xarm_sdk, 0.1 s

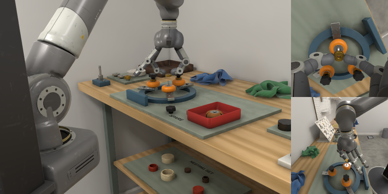R 679 -69 116, -3 5 -100, -32 94 6, 18, tips 0 -23 158, 30 119 162, 0 18 160, -30 119 162. Base. Camera -459 -531 390, 86 43 -28, 43 -90 -6
arm.set_servo_cartesian([678.8, -68.6, 115.7, 176.7, -0.5, -161.1])
arm.set_gripper_position(100)
arm.move_thumb(0.0, -22.9, 157.8)
arm.move_index(30.3, 118.5, 162.5)
arm.move_middle(0.0, 18.3, 160.2)
arm.move_ring(-30.3, 118.6, 162.4)
base.move(0.0, 0.0, 0.0)

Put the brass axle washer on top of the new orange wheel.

arm.set_servo_cartesian([682.1, -67.9, 105.6, 177.1, 0.1, -161.6])
arm.set_gripper_position(80)
arm.move_thumb(0.0, -21.4, 157.1)
arm.move_index(30.3, 119.9, 161.6)
arm.move_middle(0.0, 16.1, 159.3)
arm.move_ring(-30.3, 119.9, 161.6)
